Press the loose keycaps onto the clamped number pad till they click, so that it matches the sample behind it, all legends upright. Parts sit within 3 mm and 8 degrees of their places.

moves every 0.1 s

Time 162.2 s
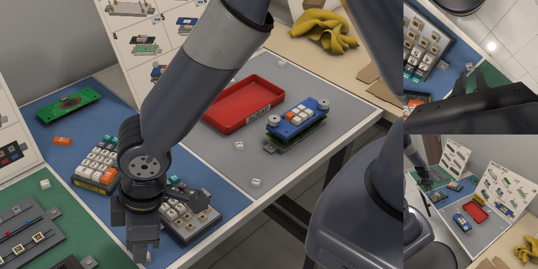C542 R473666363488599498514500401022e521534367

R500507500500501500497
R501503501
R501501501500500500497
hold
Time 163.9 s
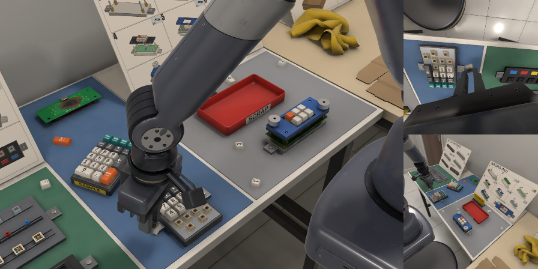C542 R479656371490599506448500415015e529526370

R513499517500544500500
R514500516500544500500
R515500516501544500500
R515499516501544500500
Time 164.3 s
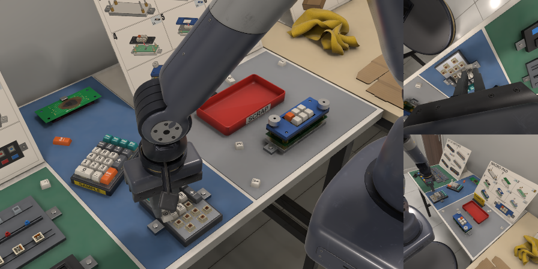C542 R484656378496599511406500466015e530526372

R515499515500544500500
R515500515500544500500
R515500514500543500500
R515499513500542500500
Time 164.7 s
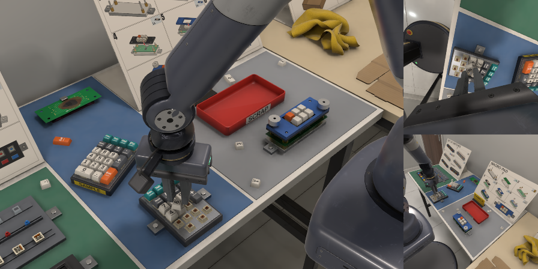C542 R490656385504599511405500530015e530525376

R513499511500538500500
R510500509501531500500
R507500506501521500500
R505502504500513500500
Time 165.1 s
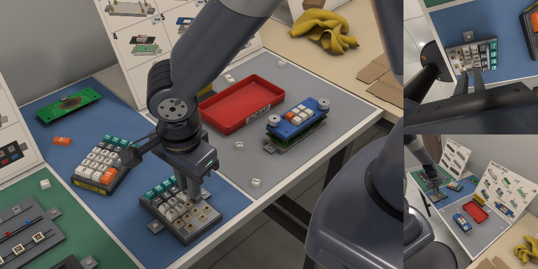C542 R495656389509599509429500570015e531525379

R503504502500507500500
R502507501
R501505500
R501503500
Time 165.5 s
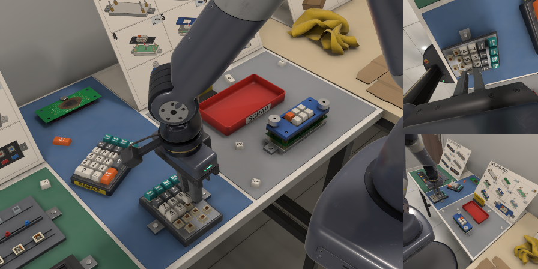C542 R495659389509599508434500575015e529526380

hold
hold
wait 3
R501502501
R501504501
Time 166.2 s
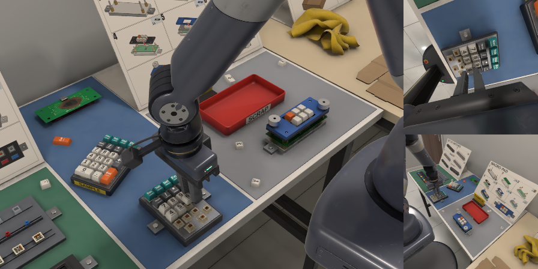C542 R495659389509599508433500575015e529527380

R501505501
R501504500
R501503500
R501502500
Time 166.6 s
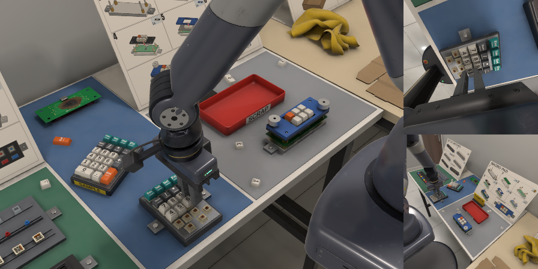C542 R495661389509599508433500575015e527528380

hold
hold
R501500500499500500510
R501500500499500500509
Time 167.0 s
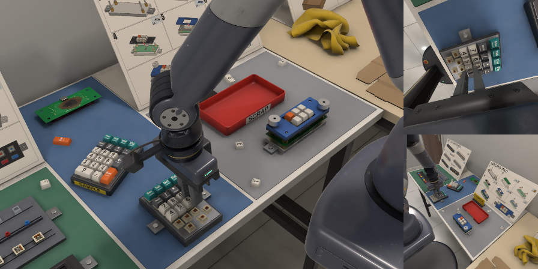C542 R496662389509599508433500575019e527528380

hold
hold
R500499502499500502500
R501495501496500503500
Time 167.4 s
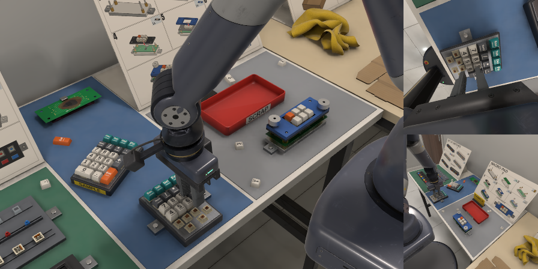C542 R496661389508600506433500575024e528528380

R502493495494500504500
R503496487493500505500
R503501486494500504500
R502507493
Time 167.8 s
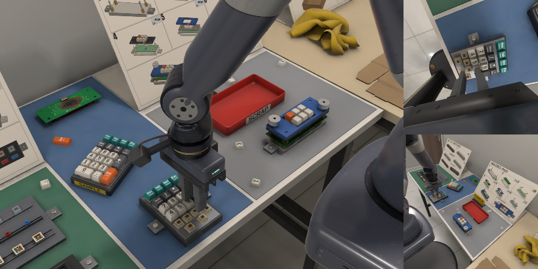C542 R496661385502600498433503574024e530525381

R501509499
R501509500
R501510500
hold
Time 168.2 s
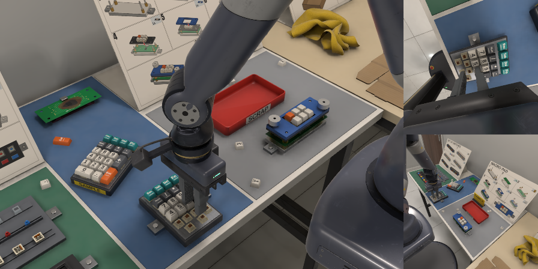C542 R496662385501600498433502574024e529526381

hold
R501502500499500499505
R501496501
R501494504499498499500
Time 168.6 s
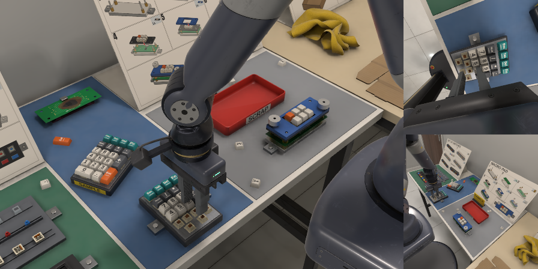C542 R496661385502600498433503574029e530526381

R504493508500495499500
R509491519500487500500
R513489531500478500500
R518490544501469500500
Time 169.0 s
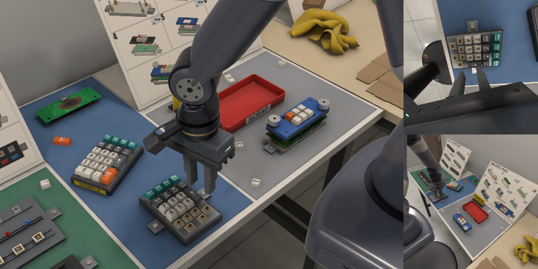C542 R500657395503600498417503555029e534523385

R521493552502463500500
R523496557502460500500
R523499557502458500500
R523500555502459500500
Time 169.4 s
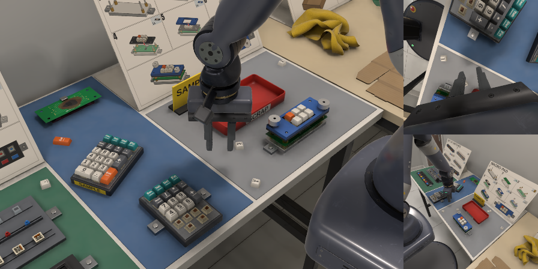C542 R510656419502600502400502498029e540522397

R523500556502459500500
R523500556502458501500
R522500554502459501500
R523500554502459501500
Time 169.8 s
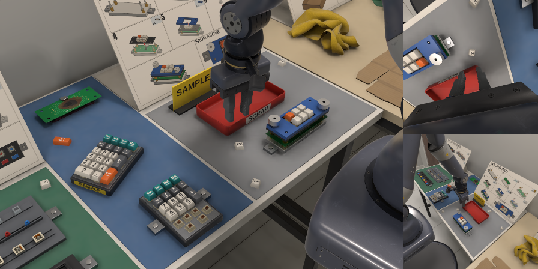C542 R520656443498600505420501440029e547523410

R524500554502458501500
R524500553501459502500
R523500553501459502500
R524500554501458502500
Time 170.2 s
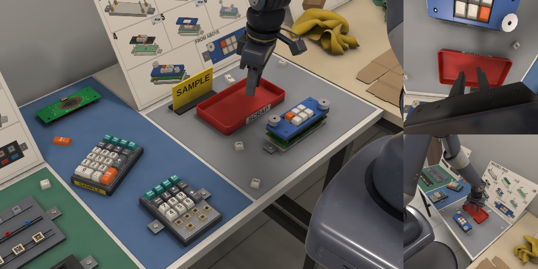C542 R530656466492600503470500405029e556526423

R525500553501458501500
R526500552500458501500
R526500552500459502500
R527501552500459502500
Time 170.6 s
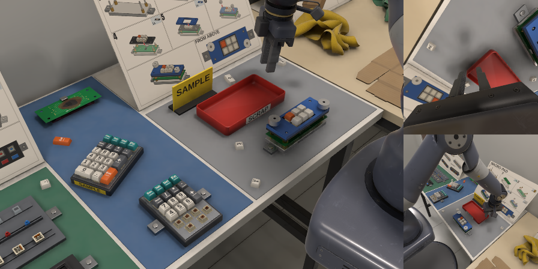C542 R542656489489599497530500405029e564534436

R526502549500461501500
R523505543499466501500
R518510534500472501500
R512514523500481500500
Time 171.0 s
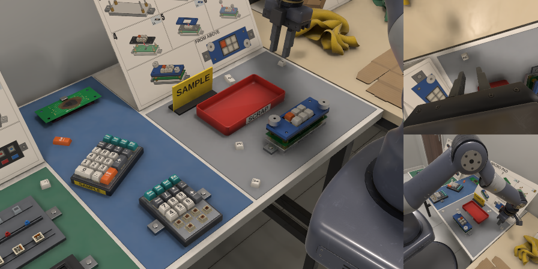C542 R551659507491599491571500429029e569546447

R508515514500489500500
R504511506501495500500
R501506501501498500500
hold
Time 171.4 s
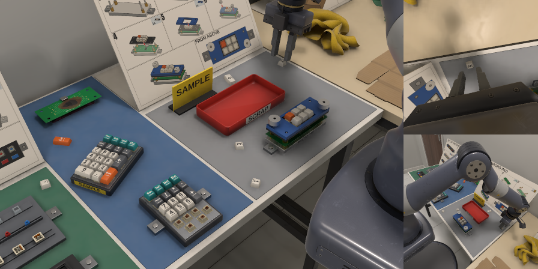C542 R552664509492599490576500435029e569552451

hold
hold
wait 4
R500499498
hold
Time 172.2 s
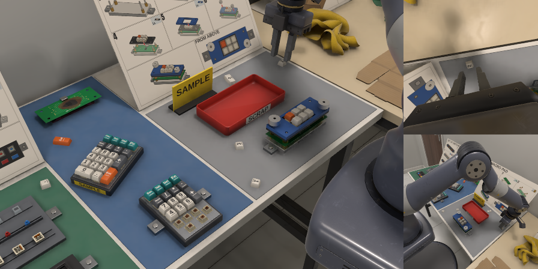C542 R552664509492599491576500435029e569552451

hold
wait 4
R501503499500501500497
R501507499
R501509499
